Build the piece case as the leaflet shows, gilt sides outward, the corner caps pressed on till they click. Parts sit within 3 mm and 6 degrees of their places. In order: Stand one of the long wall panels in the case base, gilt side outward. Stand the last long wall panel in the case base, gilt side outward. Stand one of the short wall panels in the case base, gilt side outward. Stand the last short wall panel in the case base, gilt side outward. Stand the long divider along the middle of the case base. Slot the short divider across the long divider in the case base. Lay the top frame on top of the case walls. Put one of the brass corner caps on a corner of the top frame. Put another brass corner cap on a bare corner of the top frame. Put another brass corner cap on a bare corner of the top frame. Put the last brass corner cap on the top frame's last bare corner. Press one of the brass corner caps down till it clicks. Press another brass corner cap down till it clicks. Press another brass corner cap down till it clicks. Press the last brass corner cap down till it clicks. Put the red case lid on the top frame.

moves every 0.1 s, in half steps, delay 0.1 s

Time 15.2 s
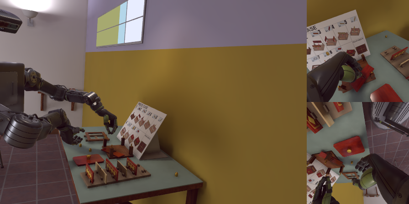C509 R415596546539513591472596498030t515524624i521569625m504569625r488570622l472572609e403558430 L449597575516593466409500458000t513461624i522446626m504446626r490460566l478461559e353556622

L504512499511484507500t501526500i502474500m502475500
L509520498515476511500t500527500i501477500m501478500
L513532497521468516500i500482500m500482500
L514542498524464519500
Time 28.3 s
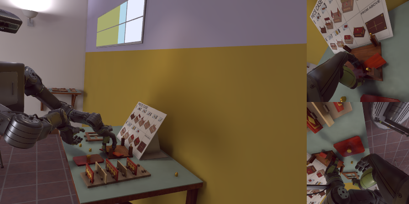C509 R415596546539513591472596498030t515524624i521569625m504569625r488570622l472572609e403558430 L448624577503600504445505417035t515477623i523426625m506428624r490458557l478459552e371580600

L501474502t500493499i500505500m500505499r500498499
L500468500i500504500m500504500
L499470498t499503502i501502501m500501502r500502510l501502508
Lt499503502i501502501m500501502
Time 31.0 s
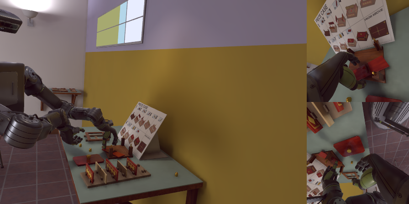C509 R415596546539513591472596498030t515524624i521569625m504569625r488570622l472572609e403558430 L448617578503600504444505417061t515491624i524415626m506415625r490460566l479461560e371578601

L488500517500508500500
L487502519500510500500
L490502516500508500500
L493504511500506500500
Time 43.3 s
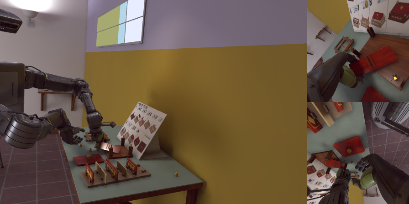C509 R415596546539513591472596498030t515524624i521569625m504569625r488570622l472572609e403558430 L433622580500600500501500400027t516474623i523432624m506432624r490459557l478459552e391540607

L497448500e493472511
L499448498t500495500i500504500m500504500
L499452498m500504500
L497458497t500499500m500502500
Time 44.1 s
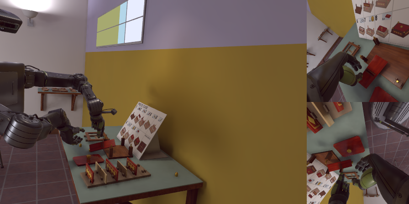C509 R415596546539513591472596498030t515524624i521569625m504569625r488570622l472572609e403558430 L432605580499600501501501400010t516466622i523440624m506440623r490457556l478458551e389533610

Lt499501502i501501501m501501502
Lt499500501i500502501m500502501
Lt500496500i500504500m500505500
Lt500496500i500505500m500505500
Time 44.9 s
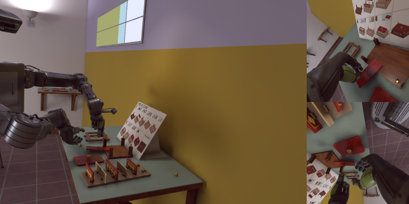C509 R415596546539513591472596498030t515524624i521569625m504569625r488570622l472572609e403558430 L433604580499600501501501400000t515461624i524448625m506448625r490460566l479461560e389533610

L496482498t500497499i499502499m500503499l500500499
L497480500t501492497i498505498m499505497r500499498l500500498
L499482498t501494498i499504499m499504498r500500497l501500497
L497484497t500497499i500502500m500502499r500500497
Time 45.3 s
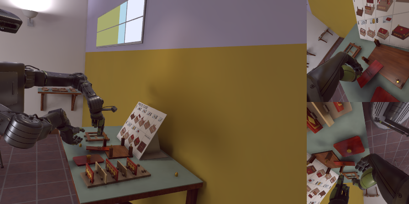C509 R415596546539513591472596498030t515524624i521569625m504569625r488570622l472572609e403558430 L432601580499600501501501400000t515459624i523450625m506450625r490460565l479461559e388532611

L497490497r500500497l501500497
Ll500499498
Li499502499r500499498
hold
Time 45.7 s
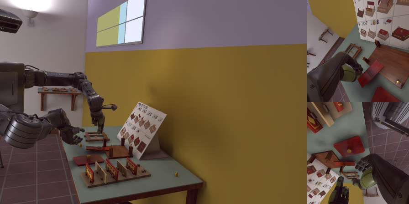C509 R415596546539513591472596498030t515524624i521569625m504569625r488570622l472572609e403558430 L432599580499600501501501400000t515459624i524450625m507450625r490460561l479460555e388531611

B501501501
B506508510
B514519524
B523531538
B529541548
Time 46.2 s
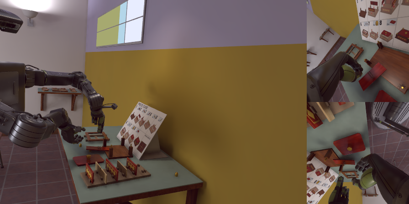C509 R415596551536512593472596498030t515524624i521569625m504569625r488570622l472572609e408558436 L432598586500600501504501400000t515459624i523450625m507450625r490459561l479460555e387531616

B532546554
B531545554
L495494497 B528540549
B522531538
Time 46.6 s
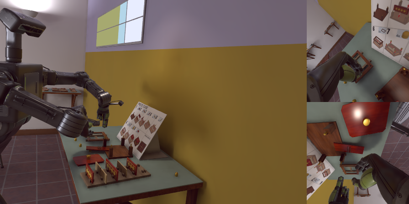C509 R421597586521514597472596493030t515524624i521569625m504569625r488570622l472572609e431558469 L432600622499600500520500402000t515459624i523450625m507450625r490459561l479460555e381531643

B514519524
B505507509
hold
hold
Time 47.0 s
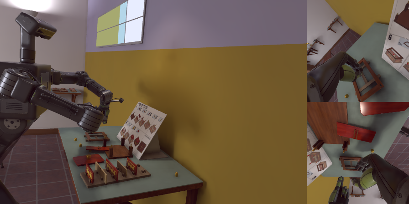C509 R420596602513514598473596490030t515524624i521569625m504569625r488570622l472572609e440558485 L428600639499600500528500404000t515459624i523450625m507450625r490459561l479460555e377531656

hold
hold
hold
hold
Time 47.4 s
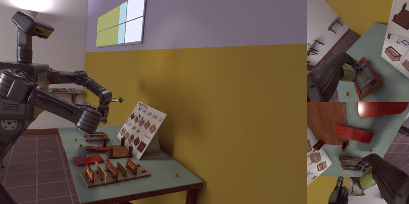C509 R419596600513513598473596491030t515524624i521569625m504569625r488570622l472572609e439558486 L428599637499600501527501404000t515459624i523450625m507450625r490459561l479460555e377531656

hold
hold
hold
hold
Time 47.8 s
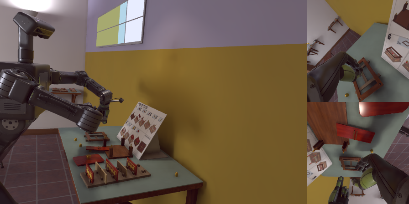C509 R420596601513513598473596491030t515524624i521569625m504569625r488570622l472572609e440558486 L428599638499600500528501404000t515459624i523450625m507450625r490459561l479460555e377531656

Rt500495502i500506502m500503501r500499499
Rt500484502i501518502m500513502r501486492l501494499
Rt500473501i502526501m501525502r502472472l505477488
Rt500471498i502524499m502527501r502475458l507469470
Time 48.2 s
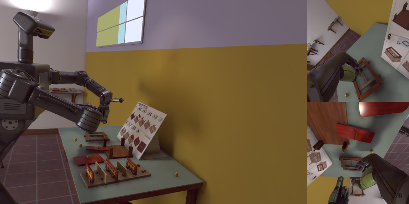C509 R420596601513513598473596491043t515518626i521577627m504574626r488565619l473570609e440558486 L428599638499600500527501404000t515459624i523450625m507450625r490459561l479460555e377531656

Rt500480497i502518497m502523498r502487458l505477460
Rr501498475l502491469
Rl500499484
Rr500501497
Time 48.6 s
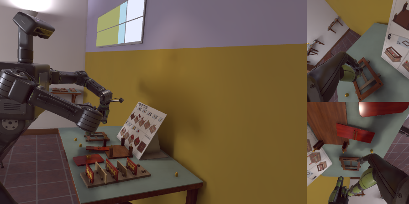C509 R420596601513513598473596491096t515489623i524603625m506604626r490540570l479538568e440558486 L428599638499600500528501404000t515459624i523450625m507450625r490459561l479460555e377531656

Rt500506501i500493500m500493500r500500498l500501495
R497498497498504504500t500516501i500488500m500488500
R499498496498510510500i500488500m500488500
R499498493497520518500t500511500i500489500m500488500
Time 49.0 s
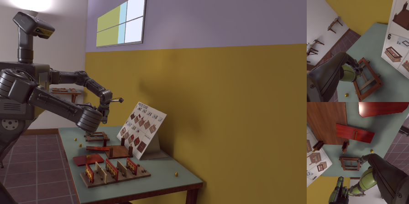C509 R420596601514514598472595490087t515496624i524596626m506599625r490540566l479539560e439558486 L428599638499600500527501404000t515459624i523450625m507450625r490459561l479460555e377531656

R501498492494528524500t500505500i500495500m500494500
R502498490493532529500t500504500i500496500m500495500
R503500487493536532500t500504500i500499500m500499500
R503502487493538535500t501511500i500496500m500495500r500501498l500500498
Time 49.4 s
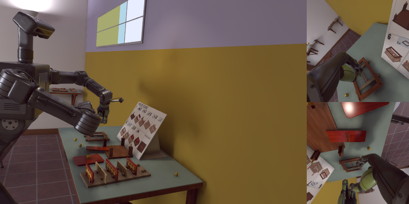C509 R421597599530522593454589494065t515507624i524586625m506588625r490540566l479539560e438563486 L428599638499600500527501404000t515459624i523450625m507450625r490459561l479460555e377531656

R504502489493540535500t500504500i500498500m500498500r500501500l500500499e491516511
R504502489491540536500t500498500i501500500r500500501l500500501e491514511
R505504488491538536500i500501500
R508506488493538535500t500496500i500501500
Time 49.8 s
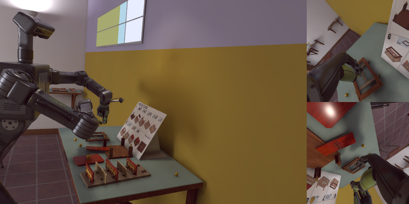C509 R423598596548538579432573506057t515512624i524584625m506585625r490540566l479539559e435567488 L428599638499600500528501404000t515459624i523450625m507450625r490459561l479460555e377531656

R508506488491540533500
R507506489491540536500
R507506489491540536500
R509508489493540535500
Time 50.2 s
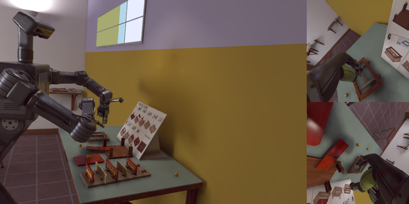C509 R425601594556557560419553524061t515509624i524585625m506585625r490540566l479539560e432571490 L428599638499600500528501404000t515459624i523450625m507450625r490459561l479460555e377531656

R509508489493540535500
R508508488493538535500
R511508488491538533500
R512508490491538533500
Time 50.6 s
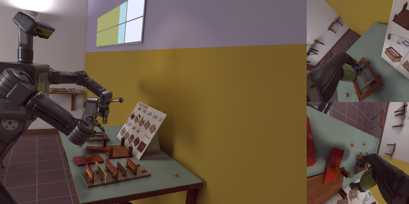C509 R427603591553575539418533546061t515509624i524585625m506585625r490540566l479539560e429574491 L428599638499600500527501404000t515459624i523450625m507450625r490459561l479460555e377531656

R511508491491538533500
R509510489491538533500
R509510489493536535500
R512510490493538535500
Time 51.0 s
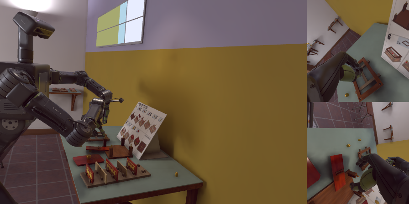C509 R429606589542588522426519565061t515509624i524585625m506585625r490540566l479539560e427577492 L428599638499600500527501404000t515459624i523450625m507450625r490459561l479460555e377531656

R512512490491538533500
R512512490491538533500
R511512491493538532500
R509514492493536532500
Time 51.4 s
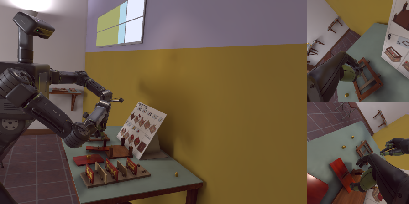C509 R432610586518598505448505585061t515509624i524585625m506585625r490540566l479539560e425579493 L428599638499600500527501404000t515459624i523450625m507450625r490459561l479460555e377531656

R509516492493532529500
R506518492495526522500
R503520495497518515500
R502516496498508507500
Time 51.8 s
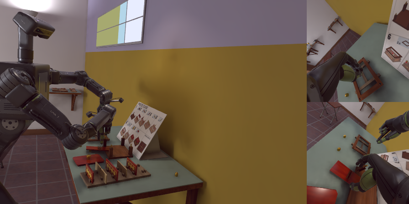C509 R433614584496600498469501595061t515509624i524585625m506585625r490540566l479539560e423581493 L428599638499600500527501404000t515459624i523450625m507450625r490459561l479460555e377531656

R499510498498502501500
hold
hold
R499498496
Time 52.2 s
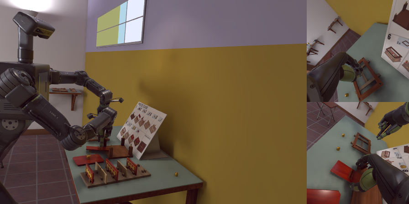C509 R433617584492600497473501596061t515509624i524585625m506585625r490540566l479539560e422582493 L428599638499600500527501404000t515459624i523450625m507450625r490459561l479460555e377531656

R498504494
R495510494
R495518494
R494524492500502497500
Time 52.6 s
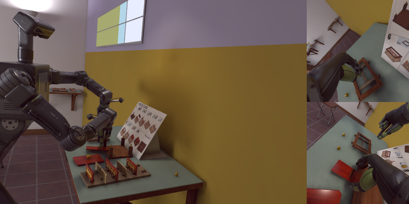C509 R433618584493600497473501596061t515509624i524585625m506585625r490540566l479539560e422583493 L428599638499600500528501404000t515459624i523450625m507450625r490459561l479460555e377531656

R495526494
R496520495
R497514497
R497508497
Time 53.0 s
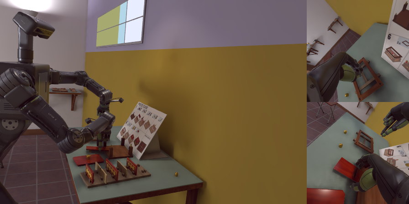C509 R432623583494600497474501597061t515509624i524585625m506585625r490540566l479539560e420585491 L428599638499600500527501404000t515459624i523450625m507450625r490459561l479460555e377531656

hold
hold
R499498498
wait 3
Rt500505500i500495500m500495500
hold
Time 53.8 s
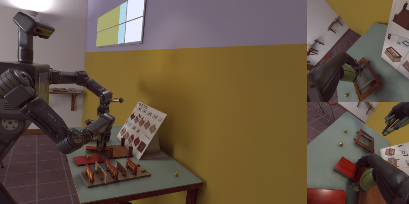C509 R432625583494600497474501597061t515509624i524585625m506585625r490540566l479539560e420585491 L428599638499600500527501404000t515459624i523450625m507450625r490459561l479460555e377531656

Rt500505500i500495500m500495500
Rt500504500i500495500m500495500
Rt500504500i500495500m500495500
Rt500504500i500495500m500495500
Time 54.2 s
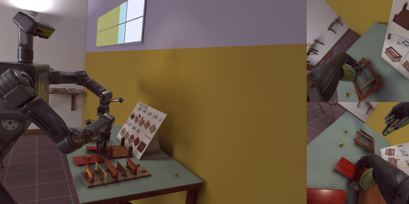C509 R432625583494600497474501597050t515514624i524579626m506579625r490540566l479539560e420585491 L428599638499600500527501404000t515459624i523450625m507450625r490459561l479460555e377531656

Rt500501500i500499500m500499500
Rt500505499i500498499m500499499r500500499l500500499
Rt501510499i499496499m500497499r500500497l500500497
Rt501512498i499495499m500495498l501500497
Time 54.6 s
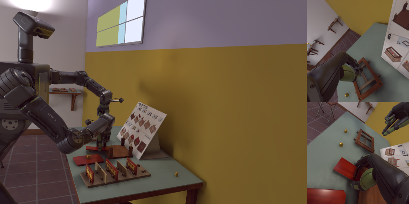C509 R432625583494600497474501597047t515515625i524577625m506577625r490540566l479539560e420585491 L428599638499600500527501404000t515459624i523450625m507450625r490459561l479460555e377531656

Rm500495499r500500497
Rt501512499i500493500m500494499r500500497l501501498
Rt500511499l501500498
Rr500500497l500500498
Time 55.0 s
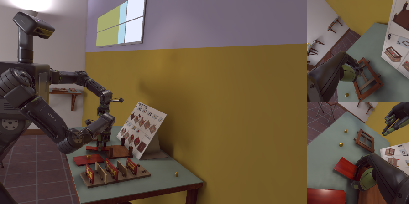C509 R432625583494600497474501597045t515516624i524576626m506577625r491540562l479540556e420585491 L428599638499600500527501404000t515459624i523450625m507450625r490459561l479460555e377531656

Rl500500498
Ri499494499r499500497l500500498
R499496498
R499494498t501512498r500501498l500501498
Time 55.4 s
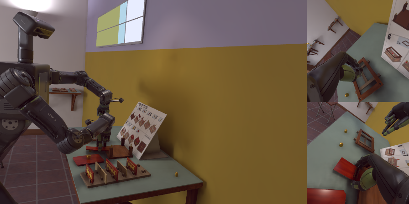C509 R432625583494600497474501597045t515516624i524576626m506576625r490540559l479540553e420585491 L428599638499600500527501404000t515459624i523450625m507450625r490459561l479460555e377531656

R499488498
R497484497
R499482496r499501499l500501499
R500480497
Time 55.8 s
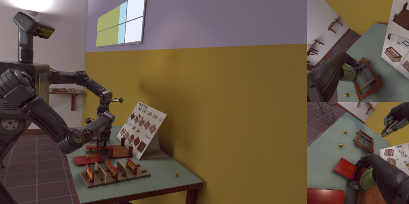C509 R432623583494600497474501597045t515516624i524576626m506576625r491541557l479541552e420585491 L428599638499600500527501404000t515459624i523450625m507450625r490459561l479460555e377531656

R499482498
R496488498r500502499
R496492498
hold
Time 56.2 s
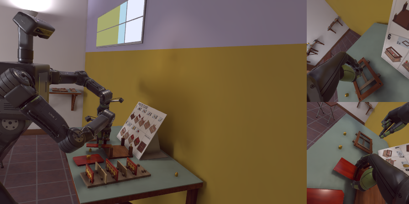C509 R432620583494600497474501597045t515516624i524576626m506576625r490542556l478542551e421584491 L428599638499600500527501404000t515459624i523450625m507450625r490459561l479460555e377531656

hold
hold
R499492498 Lt500498499i500501500m500500499
R499484498 Lt500504500i501493501m500494500r500500502l500500502
R499472498 Lt500511500i501489501m500489500r500502503
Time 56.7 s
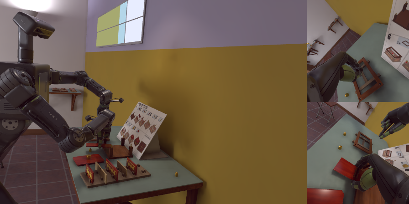C509 R432619583494600497474501597045t515516624i524576626m506576625r490543556l478542551e421584491 L428599638499600500527501404000t515459624i524449626m507449625r490459561l479460555e377531656

R497460497 Lt500512501i500486500m500486501r500502503
R499452496 Lt500509500r500500502l500500502
R500448497 Lr500500502
R499450498499496498500 Ll500500502
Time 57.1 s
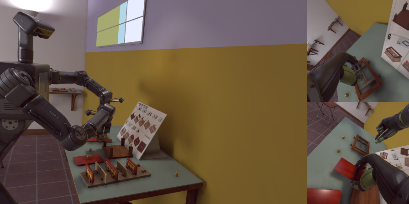C509 R432610583494600497474501597045t515516624i524576626m506576625r490543556l478542551e423582492 L428599638499600500527501404021t515471624i524436626m507435626r490460564l479460558e377531656

R499452498498492494500 Lr500499501
R497462497497486490500e522470510 Ll500501501
R496470495496480485500e528462505
R498476494496474480500e532456504
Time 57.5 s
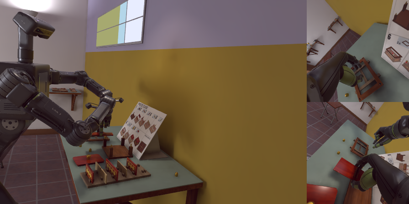C509 R432602583500600495466505594045t515516624i524576626m506576625r490543556l478542551e427577494 L428599638499600500527501404022t515472624i524435626m507434626r490460566l478461560e377531656

R498478494495472478500e525460508
R498480494494472477500
R498480494494472477500e519462510
R499480493495472478500e524454506
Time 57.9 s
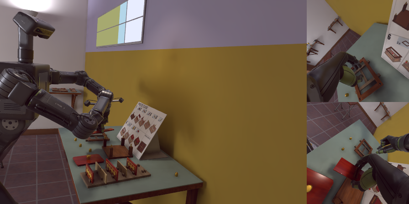C509 R433597582518598492449516585045t515516624i524576626m506576625r490543556l478542551e433568495 L428599638499600500527501404022t515472624i524435626m507434626r490460566l478461560e377531656

R499480493493472480500e519458507
R498480491493470480500e516460507
R498480491495470478500e519452505
R499480490494472477500e517454504
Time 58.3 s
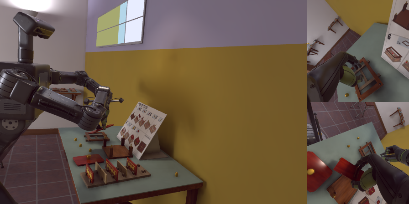C509 R433593580536593494435529570045t515516624i524576626m506576625r490543556l478542551e437559496 L428599638499600500528501404022t515472624i524435626m507434626r490460566l478461560e377531656

R499480490495472478500
R499480490495472478500
R499482490494472477500
R499482490494470477500
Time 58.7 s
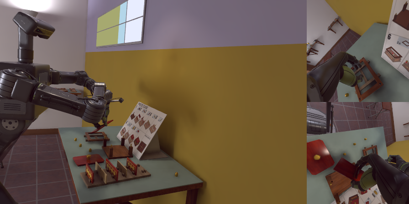C509 R434589579552585499428544554045t515516624i524576626m506576625r490543556l478542551e440551496 L428599638499600500527501404022t515472624i524435626m507434626r490460566l478461560e377531656

R499480490493470480500
R501480489493472480500
R501480489494472477500
R501482489494472477500
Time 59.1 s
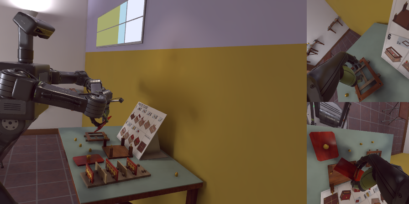C509 R435585578565576508427559535045t515516624i524576626m506576625r490543556l478542551e441546497 L428599638499600500528501404022t515472624i524435626m507434626r490460566l478461560e377531656

R501484489495472478500 L499496496
R501484489495472478500 L501490489498506501500
R503482487494472477500t502512499 L506478476498514504500
R503482487494472477500 L512462459495524507500
